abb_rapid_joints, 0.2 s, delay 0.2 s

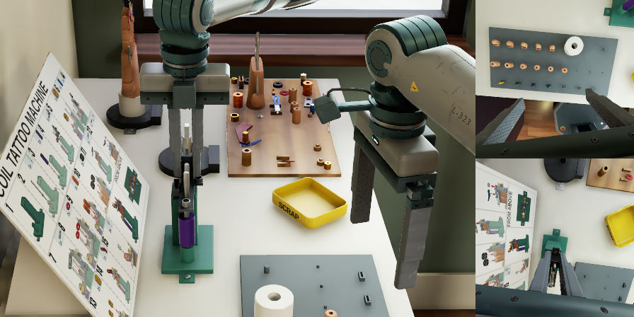R joints 72 19 -68 74 69 -100 153, 713 -113 136, 0 0 -100, -97 24 0, 17. L joints 73 42 -73 118 81 -101 73, 528 196 178, 0 0 -100, 0 -100 0, 128. Torso joints 754. Base. Camera 914 925 767, -23 -83 -50, -97 25 1
T_ROB_R: MoveAbsJ [71.8,18.8,-67.7,73.8,68.6,-99.8,153.4], vmax, fine, tool0;
T_ROB_R: g_MoveTo 17.3;
T_ROB_L: MoveAbsJ [73.0,42.1,-72.6,118.3,81.4,-101.0,73.5], vmax, fine, tool0;
T_ROB_L: g_MoveTo 128.0;
Set_torso [753.9];
Set_base [0.0,0.0,0.0];

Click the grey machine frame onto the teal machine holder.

T_ROB_R: MoveAbsJ [71.3,18.7,-67.7,73.4,68.2,-99.2,153.0], vmax, fine, tool0;
T_ROB_R: g_MoveTo 0.0;
Set_base [0.1,0.0,0.0];
